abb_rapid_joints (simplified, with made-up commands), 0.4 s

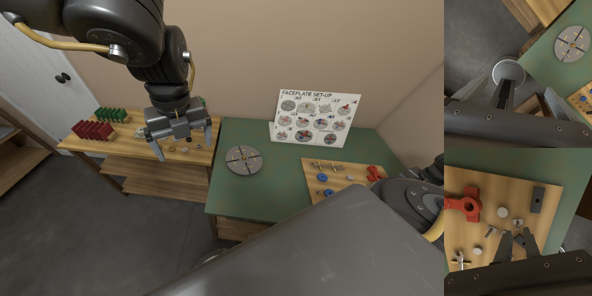R joints 82 113 -113 72 -62 12 -30, 64 -803 86, -1 0 -100, -99 16 1, 22. L joints 139 -5 -107 106 -54 40 -153, 384 -45 389, 0 0 -100, 0 -100 0, 110. Torso joints 781. Base. Camera 121 -31 673, 60 -26 -76, -40 -92 0
T_ROB_R: MoveAbsJ [82.1,112.9,-112.8,71.6,-62.3,11.8,-29.9], v10, fine, tool0;
T_ROB_R: g_MoveTo 21.8;
T_ROB_L: MoveAbsJ [138.5,-5.1,-106.7,105.8,-53.8,40.5,-152.9], v10, fine, tool0;
T_ROB_L: g_MoveTo 110.0;
Set_torso [780.7];
Set_base [0.0,0.0,0.0];

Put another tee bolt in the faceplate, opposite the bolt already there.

T_ROB_R: MoveAbsJ [84.9,111.2,-120.0,69.9,-57.7,12.8,-28.9], v80, fine, tool0;
